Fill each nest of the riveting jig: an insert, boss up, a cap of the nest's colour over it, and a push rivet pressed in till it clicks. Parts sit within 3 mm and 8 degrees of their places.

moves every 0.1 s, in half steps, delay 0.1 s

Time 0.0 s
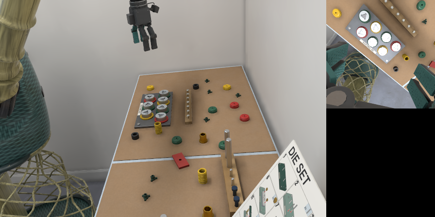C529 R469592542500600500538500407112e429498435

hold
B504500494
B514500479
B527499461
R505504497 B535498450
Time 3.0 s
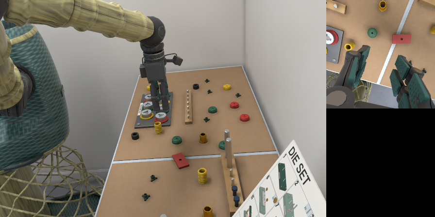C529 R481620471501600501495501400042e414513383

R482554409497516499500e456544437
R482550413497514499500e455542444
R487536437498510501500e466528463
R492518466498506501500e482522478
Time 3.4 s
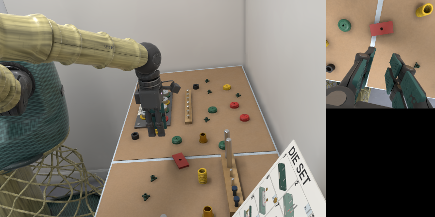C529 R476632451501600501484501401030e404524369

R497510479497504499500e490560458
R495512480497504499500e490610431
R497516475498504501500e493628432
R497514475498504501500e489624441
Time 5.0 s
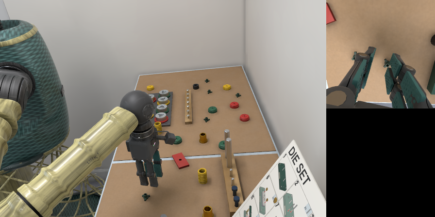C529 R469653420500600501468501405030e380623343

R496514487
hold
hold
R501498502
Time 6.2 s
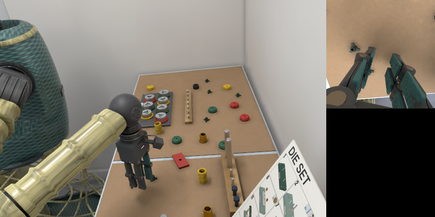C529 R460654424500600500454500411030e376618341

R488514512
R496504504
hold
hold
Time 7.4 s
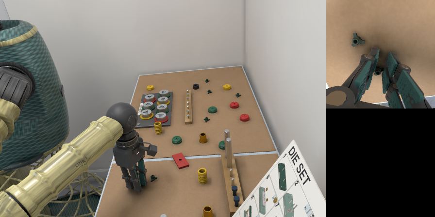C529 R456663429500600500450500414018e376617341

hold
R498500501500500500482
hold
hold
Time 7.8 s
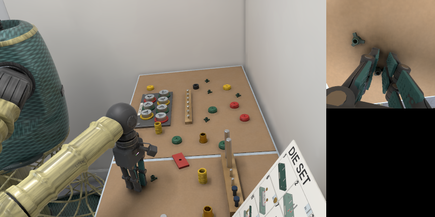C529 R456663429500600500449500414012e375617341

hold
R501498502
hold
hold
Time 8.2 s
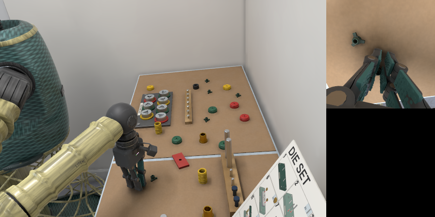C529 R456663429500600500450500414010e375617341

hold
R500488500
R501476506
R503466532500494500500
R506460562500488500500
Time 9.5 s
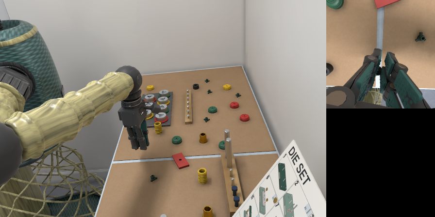C529 R460649464500600499471499404010e416567355

R511486604502478499500e595422593
R510488606503476501500e591434598
R511490608503476501500e585446601
R511492608502478499500e580456603
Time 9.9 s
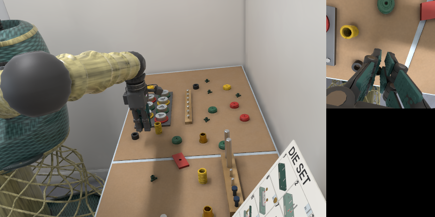C529 R462646486500600499487499401010e438548376

R511494608502478499500e575464606
R512498606503478501500e568472605
R510502606503478501500e564480607
R509512605502480499500e560492608
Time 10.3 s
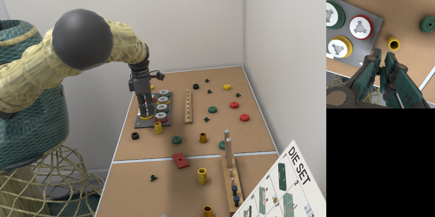C529 R465645509500600499504499400010e455540400

R510522602502482499500e556500604
R510530578504486500500e537494589
R507534546502492499500
R503522519502496499500
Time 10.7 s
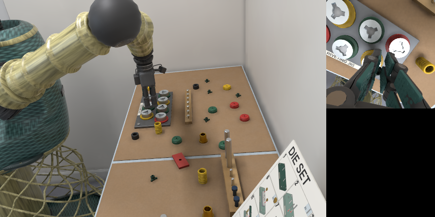C529 R467649530500600499517499402010e467537423

R501508506
hold
R500500500
hold
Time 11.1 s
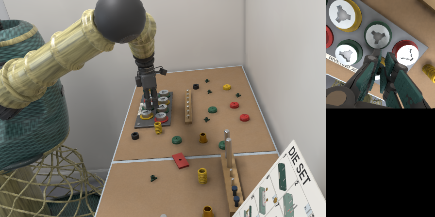C529 R467652532500600500519500402010e468538427

R496502500
R493504499
R491506500
R491506500
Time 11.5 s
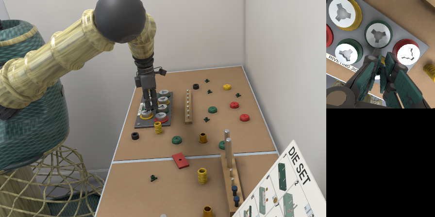C529 R466653532500600500519500402010e468538427

R490506498
R490506498
R496508500
R498510501500498500500
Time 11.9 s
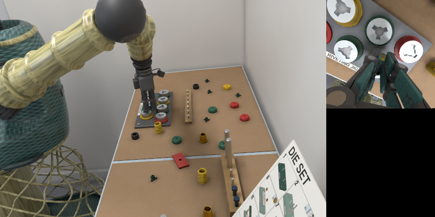C529 R464654532500600500519500402010e469538428

R500510500
R500508500
R500506500
hold
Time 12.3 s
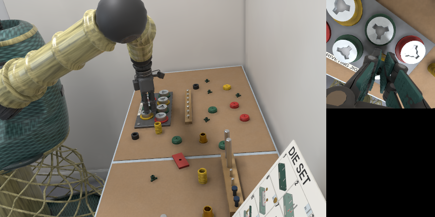C529 R464656532500600500520500402010e469538428

hold
R500500500500500500500
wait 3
R500500500500500500510
R500500500500500500508
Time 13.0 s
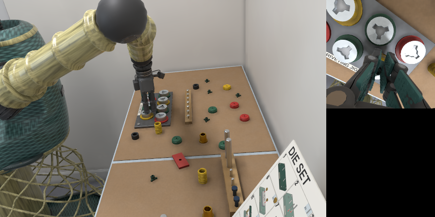C529 R464656532500600500520500402010e469538428

hold
hold
R501498502
R500490500
R499478494499500498500
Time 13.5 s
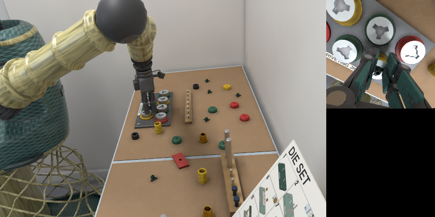C529 R464655532499600500520500402018e469538428

R501462470499496498500
R504452445500490500503e462492423
R508462418500486500500e455508395
R509480402500484500500e448518385
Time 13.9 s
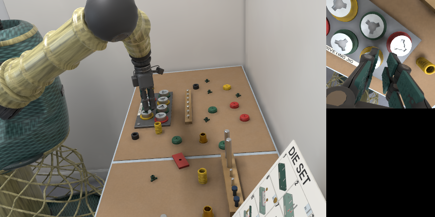C529 R465649528500600500522500403019e463535419

R510490394500482500503e441526384
R510494394500480500506e435532387
R510500394498480501500e434542390
R509506393497480499500e431550396
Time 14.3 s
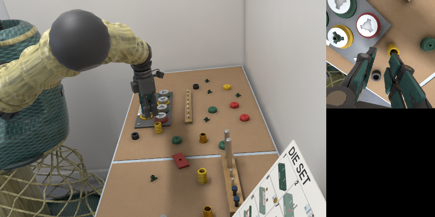C529 R467645503500600501537501407027e450541393

R510510394497480499500e426554400
R510510394497480499500e422562405
R510512394497480499500
R510516394498480501503
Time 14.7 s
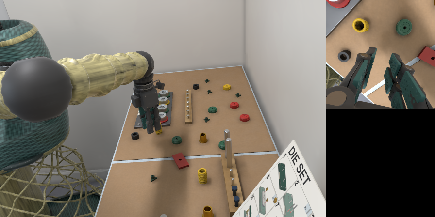C529 R469646479500600501550501414027e433554370

R510520394498480501500
R510522394497482499500
R511526396497484499500
R510530403497484499500
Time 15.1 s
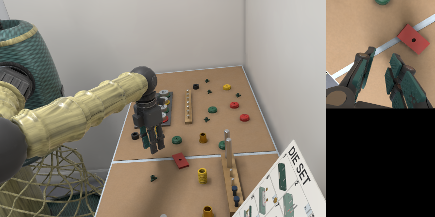C529 R471651456500600501563501422030e413572352

R507532429497488499500
R505528455497494499500
R504516480
R500504496497498499500
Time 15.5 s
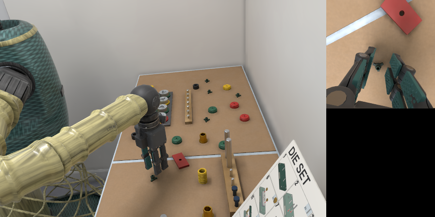C529 R472657440500600501569501428030e399588345

hold
hold
R497506504498500501487
R494512505
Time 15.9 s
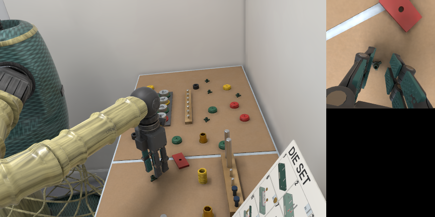C529 R472658439501600500570500429030e399588344

R496516504
R496520502
R498518501
R501512502
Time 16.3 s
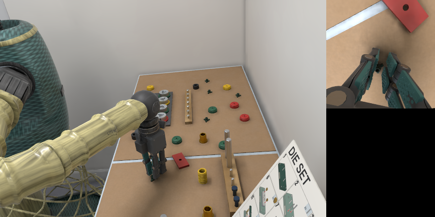C529 R471662439500600500570500429017e400588345

hold
hold
R498500501502500499483
hold
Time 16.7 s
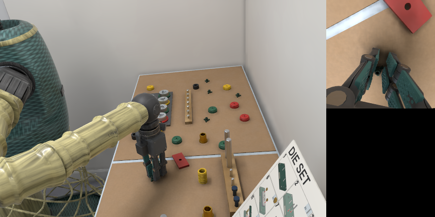C529 R471663440500600500570500429017e400587345

hold
R501500502
hold
hold
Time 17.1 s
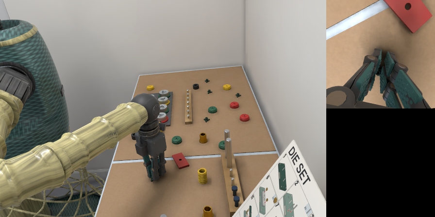C529 R471663440500600500570500429010e400588345

R500488500
R500474504500502500500
R497458526498504501500
R496448551498506501500e542450517
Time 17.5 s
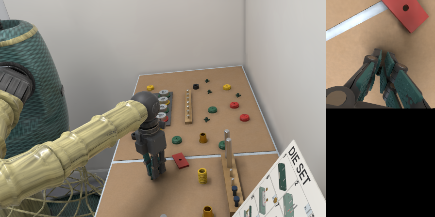C529 R472661440500600501570500428010e399588345

R495452576500508500500
R493466590500510500500
R492474597500510500500
R492480602503512501500
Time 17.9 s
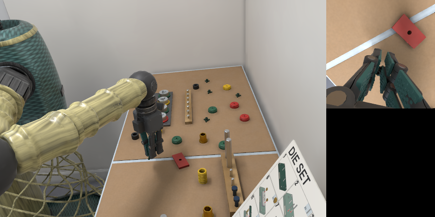C529 R471651455501600499565499424010e413572352

R492484602503512501500e586426574
R492486602503512501500e582432580
R494490601503514501500e579438588
R495492603502514499500e577444593
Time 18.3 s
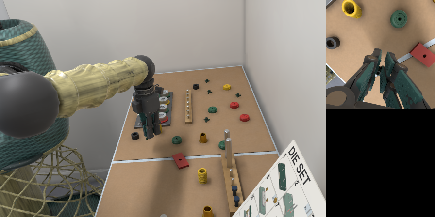C529 R469647474500600499559499419010e432554369

R493494604502512499500e575452597
R492496602503512501500e568456600
R493498604503514501500e564462602
R495500603502514499500e560472604
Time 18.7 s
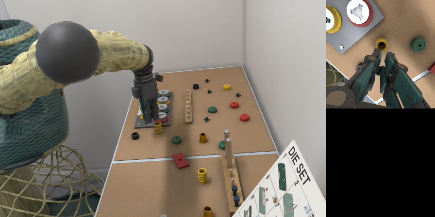C529 R468646500500600499550499413010e449542391

R495502603502514499500e555476607
R493504604503512501500e551480607
R495506603503512501500e544484608
R494510601502512499500e541490609
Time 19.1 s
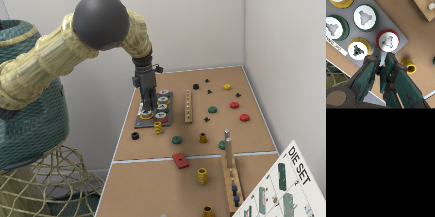C529 R466646523500600499541499409010e462536416

R495516598500510500500e537498607
R496522591502510499500e533504598
R498528568502508499500
R498528541
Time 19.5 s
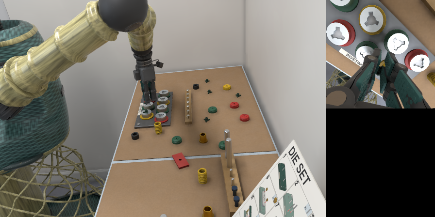C529 R465649544500600499533499406010e470534440

R501518520502502499500
hold
hold
hold
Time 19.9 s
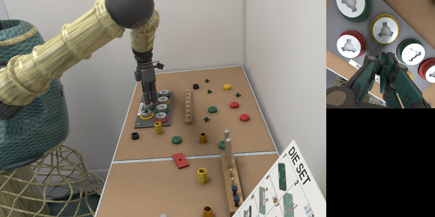C529 R465654550500600500531500405010e473536447

hold
R502502499
R502504499
R500508500
R501510502
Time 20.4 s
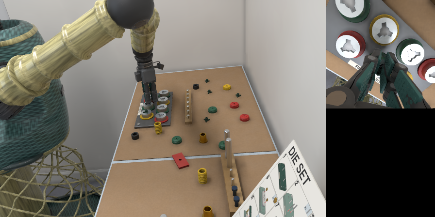C529 R465654550500600500531500405010e473536447

R498510501
R500508500
hold
hold
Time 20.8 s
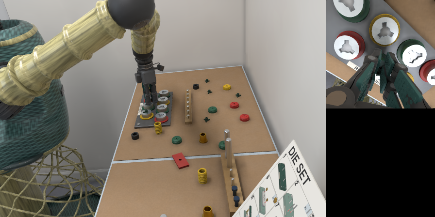C529 R465655550500600500531500405010e473536448

R500500500
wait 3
R500500500500500500510
R500500500500500500508
hold
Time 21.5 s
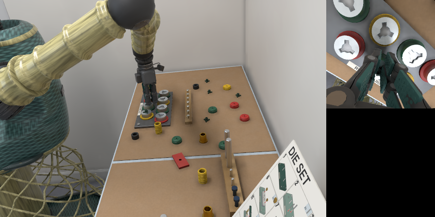C529 R465655550500600500531500405016e473536448

hold
hold
R500492500
R503482501
R527472505500494500500
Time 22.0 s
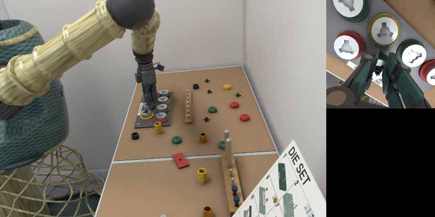C529 R465655550500600500531500405018e473536447

R557468507500488500503e500508482
R580474509500482500500e507520483
R595484511500480500505e512526492
R598490514500478500500e513528500
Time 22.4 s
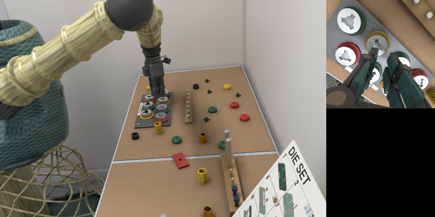C529 R476649551500600500539500408021e473537444

R598494514500476500500e514528506
R597496512500474500500e516530510
R599496511501474497505e516530514
R600500513501474497500e517532516
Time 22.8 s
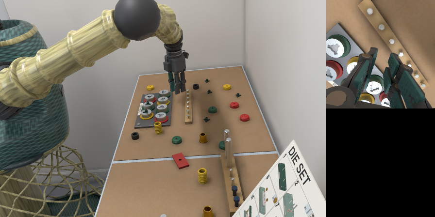C529 R498647554499600500555501417023e476544445

R598502514501472497500e518534522
R598504514501472497500e518536527
R598504514501474497500e517536530
R597506512499474498500e516538532
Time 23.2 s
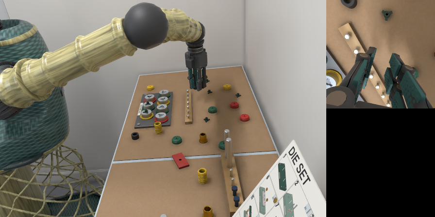C529 R520647556499600500571501430028e480552450

R598508514499474498500e516538541
R598512514501474497500e515538544
R596514513501476497500e515542548
R594520514501478497500e515548553
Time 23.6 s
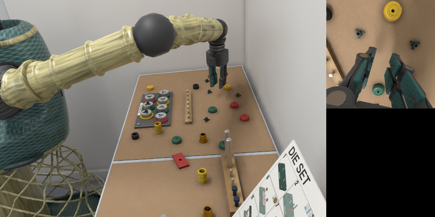C529 R542649558499600500584501445028e484561459

R589526514501480497500e512548556
R567530509501484497500e510540547
R541532506500490496500e506530530
R518520505e504520513
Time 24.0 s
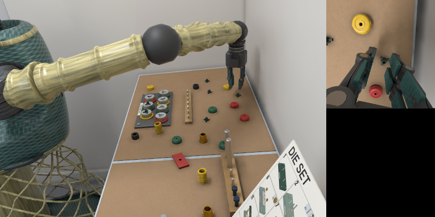C529 R561654560499600500591501459028e487571470

R505506502499498498500e500504504
R498500501e500500500
Re499498498
hold
